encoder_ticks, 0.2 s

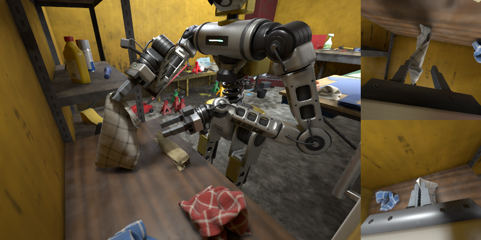R joints 46 2 -52 113 -4 -107 -126, 492 5 1097, 80 2 -60, -2 -100 -7, 4. L joints -12 27 -47 134 -41 -48 50, 363 51 969, 91 -31 -28, 32 95 0, 54. Torso joints 483. Base. Camera 580 517 1269, -46 -76 -46, -85 52 -2
2573,2068,1460,3339,2007,832,620,4,1916,2354,1510,3571,1586,1505,2612,54,483,0,0,2048

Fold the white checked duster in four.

2572,2069,1460,3340,2006,834,620,0,1916,2355,1511,3571,1587,1505,2612,54,483,0,0,2048
